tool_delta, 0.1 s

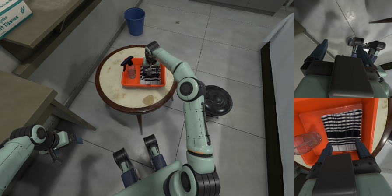R 24 689 564, -3 98 21, 100 2 3, 75. L -358 626 75, 0 100 0, 91 0 42, 94. Camera 1270, 0 89 46, 100 0 0

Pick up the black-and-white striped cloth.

R499504503498495503500
